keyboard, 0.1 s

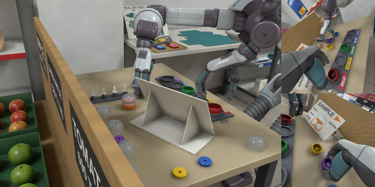R 19 452 1006, 0 100 0, -27 0 -96, 49, tips 21 23 153, 30 93 155, 6 93 154. L 275 394 845, 0 100 0, 97 0 -26, 68, tips 21 -14 153, 30 -101 155, 6 -102 155. Base. Camera 477, 1 43 90, 100 -1 0

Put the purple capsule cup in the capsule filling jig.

R> x15 thumb 0 1 0 index 0 -3 -1 middle 0 -3 0
